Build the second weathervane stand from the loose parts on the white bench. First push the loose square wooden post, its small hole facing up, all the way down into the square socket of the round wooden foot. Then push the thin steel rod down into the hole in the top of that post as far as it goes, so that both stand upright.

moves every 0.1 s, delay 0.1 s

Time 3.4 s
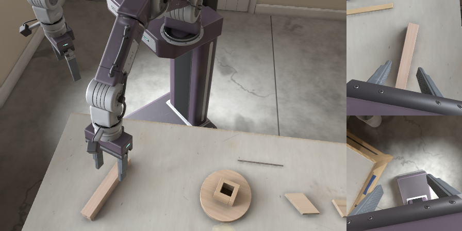C553 R410692445500600500439500580110e430598500 L455700353491598482411500546065e483607419

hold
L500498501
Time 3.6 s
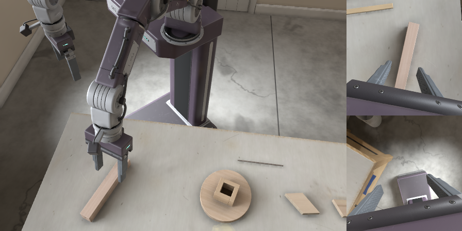C553 R410692445500600500439500580110e430598500 L455701353491598482411500546065e483607419

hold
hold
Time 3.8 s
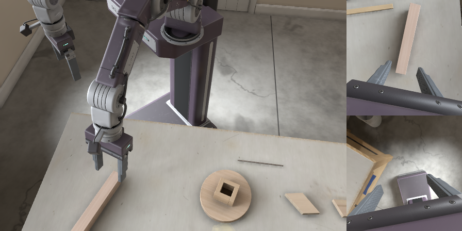C553 R410692445500600500439500580110e430598500 L455701353490598482411500546065e483607419

L495499489499499500500
L490500477
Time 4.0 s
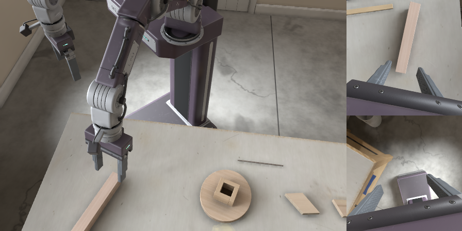C553 R410692445500600500439500580110e430598500 L455701352490598482411500546065e483607419

L488509470
L489519470
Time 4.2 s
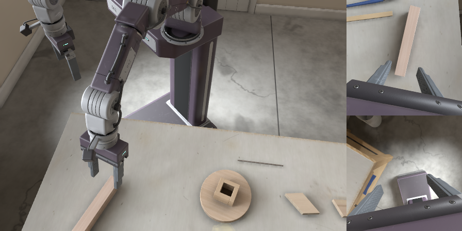C553 R410692445500600500439500580110e430598500 L452701346491598481411500545065e482612416

L493525481
L497525493499499500500
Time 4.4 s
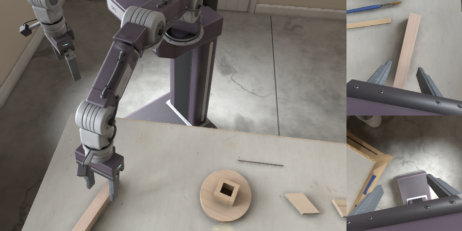C553 R410692445500600500439500580110e430598500 L450706340491598482411500545065e480623411

L500517500
L500509502
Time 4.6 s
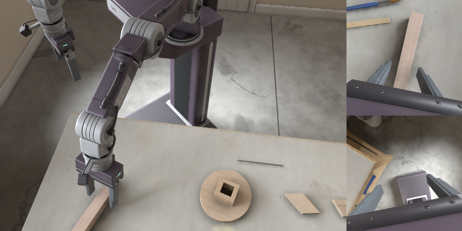C553 R410692445500600500439500580110e430598500 L450712339491598481410500545065e479629410

L501504502
hold
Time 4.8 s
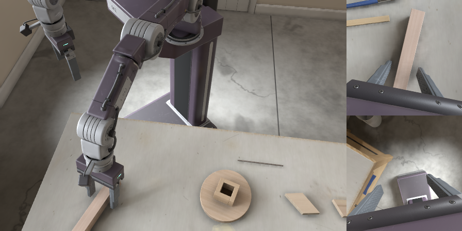C553 R410692445500600500439500580110e431598500 L450713339491598481410501545065e479630409

hold
L500498501500500500460
